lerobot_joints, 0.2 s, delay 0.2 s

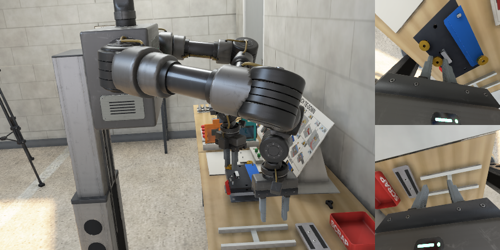R joints 85 40 -114 112 -65 -14 69, 440 -278 96, 1 0 -100, -100 -3 -1, 46. L joints 85 2 -114 113 -70 -14 58, 365 47 99, 0 0 -100, 62 -78 0, 24. Torso joints 859. Base. Camera 232 -1069 637, -1 95 -32, 100 -1 -6
{"right_j1.pos": 85.2, "right_j2.pos": 39.9, "right_j3.pos": -114.2, "right_j4.pos": 112.2, "right_j5.pos": -65.5, "right_j6.pos": -13.7, "right_j7.pos": 68.6, "right_grip.pos": 42, "left_j1.pos": 84.6, "left_j2.pos": 2.3, "left_j3.pos": -114.3, "left_j4.pos": 113.3, "left_j5.pos": -69.6, "left_j6.pos": -14.5, "left_j7.pos": 58.1, "left_grip.pos": 22, "t1.pos": 859.3, "forward.pos": 0.0, "left.pos": 0.0, "turn_left.pos": 0.0}

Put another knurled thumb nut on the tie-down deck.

{"right_j1.pos": 85.1, "right_j2.pos": 39.9, "right_j3.pos": -114.3, "right_j4.pos": 112.2, "right_j5.pos": -65.5, "right_j6.pos": -13.8, "right_j7.pos": 68.6, "right_grip.pos": 42, "left_j1.pos": 84.3, "left_j2.pos": -6.7, "left_j3.pos": -113.7, "left_j4.pos": 104.7, "left_j5.pos": -68.9, "left_j6.pos": -11.1, "left_j7.pos": 89.6, "left_grip.pos": 0, "t1.pos": 859.2, "forward.pos": -0.1, "left.pos": 0.0, "turn_left.pos": 0.0}
